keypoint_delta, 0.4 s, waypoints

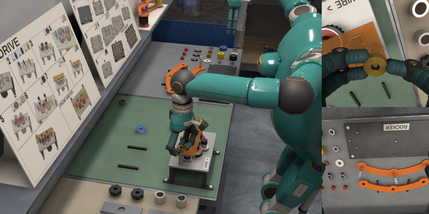R 313 666 1793, 0 100 0, -22 0 -98, 126, tips 0 -75 146, 12 74 147, -12 74 147. L 63 791 1058, 0 100 0, -61 0 -80, 17, tips 0 19 129, 12 -15 130, -12 -15 130. Base. Camera 919, 0 52 86, 100 0 0

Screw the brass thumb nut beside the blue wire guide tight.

R500500500 L500500501500500529499500471t500488494i500509496m500510495 B500500500
